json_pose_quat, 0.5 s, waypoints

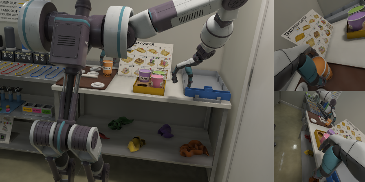R 447 -517 942, -1 0 -100, 58 81 0, 82, tips 21 7 153, 30 109 155, 6 109 155. L 850 43 904, 0 1 -100, -64 77 1, 75, tips 22 -10 153, 30 -105 155, 6 -106 154. Base. Camera -1120 -403 1452, 93 10 -35, 13 -99 6
{"right": {"position": [0.447, -0.517, 0.942], "rotation": [0.004, -0.304, -0.953, 0.001], "gripper": 0.082, "thumb": [0.021, 0.007, 0.153], "index": [0.030, 0.109, 0.155], "middle": [0.006, 0.109, 0.155]}, "left": {"position": [0.850, 0.043, 0.904], "rotation": [0.004, -0.341, 0.940, 0.005], "gripper": 0.075, "thumb": [0.022, -0.010, 0.153], "index": [0.030, -0.105, 0.155], "middle": [0.006, -0.106, 0.154]}, "base": [0.000, 0.000, 0.000]}

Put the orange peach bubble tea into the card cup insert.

{"right": {"position": [0.446, -0.517, 0.942], "thumb": [0.021, 0.006, 0.153]}, "left": {"position": [0.775, 0.000, 0.948], "rotation": [0.006, -0.341, 0.940, 0.000], "gripper": 0.060, "thumb": [0.022, -0.024, 0.152], "index": [0.030, -0.095, 0.155], "middle": [0.006, -0.100, 0.154]}}
